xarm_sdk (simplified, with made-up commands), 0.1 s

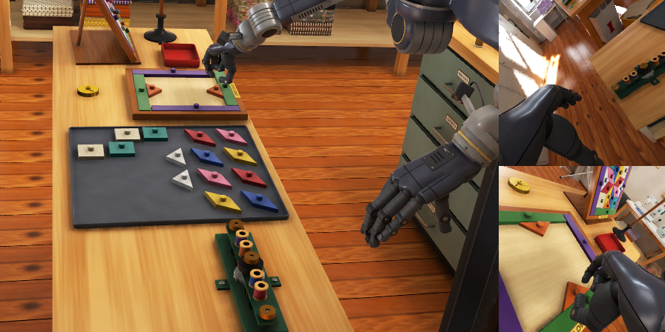R 402 -625 50, 3 -5 -100, 51 -86 6, 9, tips 17 30 106, 17 64 108, 7 44 69, -10 41 61, -22 40 55. L 335 346 252, 0 0 -100, -100 0 0, 96, tips 15 12 123, 21 -106 124, 4 -106 125, -13 -107 122, -28 -104 102. Base. Camera 812 1149 827, -25 -84 -49, -97 23 10
right.set_servo_cartesian([402.1, -624.7, 50.1, 176.5, -0.2, 31.0])
right.set_gripper_position(82)
right.move_thumb(17.4, 29.7, 106.0)
right.move_index(17.5, 64.3, 108.3)
right.move_middle(6.7, 43.8, 69.2)
right.move_ring(-10.0, 40.8, 60.9)
right.move_little(-21.8, 40.3, 54.7)
left.set_servo_cartesian([334.8, 346.4, 251.9, 179.9, 0.0, -90.0])
left.set_gripper_position(850)
left.move_thumb(15.0, 12.0, 123.1)
left.move_index(21.1, -105.7, 124.2)
left.move_middle(4.0, -106.2, 125.3)
left.move_ring(-12.6, -106.9, 121.5)
left.move_little(-28.2, -104.4, 102.2)
base.move(0.0, 0.0, 0.0)

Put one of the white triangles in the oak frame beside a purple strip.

right.set_servo_cartesian([420.5, -584.4, 61.3, 176.5, -0.1, 25.0])
right.set_gripper_position(84)
right.move_thumb(17.4, 29.7, 105.9)
right.move_index(17.7, 63.6, 108.1)
right.move_middle(6.6, 44.3, 72.5)
right.move_ring(-10.0, 41.4, 63.1)
right.move_little(-21.8, 40.3, 56.7)
left.set_servo_cartesian([335.1, 346.6, 251.6, 179.9, -0.1, -90.0])
